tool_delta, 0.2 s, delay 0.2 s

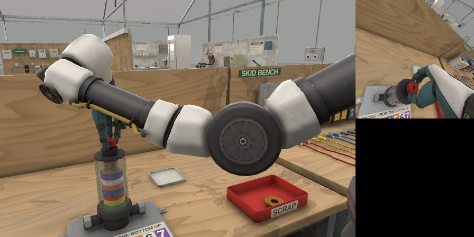R -171 196 565, 0 100 0, 10 0 100, 25, tips 14 26 124, 24 67 125, 6 66 125, -10 43 56, -22 42 51. Base. Camera 413, 0 24 97, 100 1 0

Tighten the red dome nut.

R503499500499500538505t500497500i500504500m500504500r500500500l500500500 B500500500
